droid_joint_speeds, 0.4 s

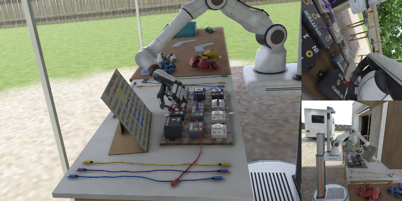R joints -21 48 81 14 99 143, 530 371 117, 4 60 -80, -100 8 0, 0, tips 26 54 154, 26 80 157, 10 64 89, -14 61 79, -31 59 72. Torso joints 586. Base. Camera 318 1668 687, 21 -91 -36, -98 -18 -11

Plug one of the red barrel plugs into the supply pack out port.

[0.00, 0.05, -0.01, 0.02, -0.04, -0.01, 1.00, 0.002, -0.009, 0.006, -0.003, 0.012, 0.006, 0.000, 0.000, -0.003, 0.000, 0.000, 0.000, 0.000, 0.000, 0.000, 0.000, 0.000, 0.000, 0.000]
